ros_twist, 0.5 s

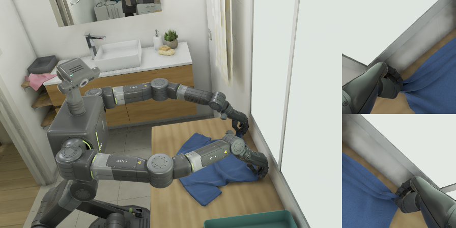R 751 -134 37, 0 0 -100, 99 11 0, 0, tips 16 44 122, 21 60 126, 4 58 126, -12 52 122, -28 53 109. L 746 142 38, 0 0 -100, -100 7 0, 0, tips 17 -48 121, 21 -60 125, 3 -54 123, -12 -54 122, -28 -55 109. Base. Camera 483 -994 961, -5 83 -55, 99 -3 -14

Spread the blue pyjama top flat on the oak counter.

right_twist: {linear: {x: -0.001, y: 0.000, z: -0.011}, angular: {x: 0.00, y: -0.03, z: -0.02}}
right_gripper: {position: 0.000}
right_thumb: {thumb_x: 0.000, thumb_y: 0.000, thumb_z: 0.000}
right_index: {index_x: 0.000, index_y: 0.000, index_z: 0.000}
right_middle: {middle_x: 0.000, middle_y: 0.000, middle_z: 0.000}
right_ring: {ring_x: 0.000, ring_y: 0.000, ring_z: 0.000}
right_little: {little_x: 0.000, little_y: 0.000, little_z: 0.000}
left_twist: {linear: {x: -0.001, y: 0.001, z: -0.013}, angular: {x: 0.00, y: -0.05, z: 0.00}}
left_gripper: {position: 0.000}
left_thumb: {thumb_x: 0.000, thumb_y: 0.000, thumb_z: 0.000}
left_index: {index_x: 0.000, index_y: 0.000, index_z: 0.000}
left_middle: {middle_x: 0.000, middle_y: 0.000, middle_z: 0.000}
left_ring: {ring_x: 0.000, ring_y: 0.000, ring_z: 0.000}
left_little: {little_x: 0.000, little_y: 0.000, little_z: 0.000}
cmd_vel: {linear: {x: 0.000, y: 0.000}, angular: {z: 0.000}}
